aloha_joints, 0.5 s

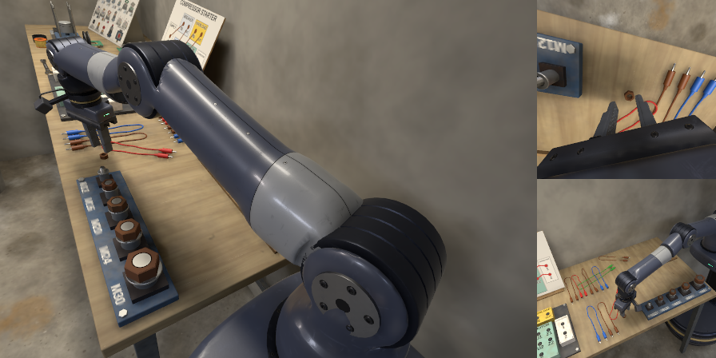R joints -8 83 12 -5 83 -105, 754 77 46, 4 -9 -100, 92 40 0, 33. Torso joints 550. Base. Camera 14 225 483, 55 -59 -59, -65 -75 15
[-0.140, 1.449, 0.210, -0.092, 1.453, -1.828, 0.30, 0.550, 0.000, 0.000, 0.000]

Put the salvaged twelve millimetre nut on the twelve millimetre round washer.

[-0.138, 1.411, 0.325, -0.094, 1.323, -2.194, 0.30, 0.550, 0.000, 0.000, 0.000]
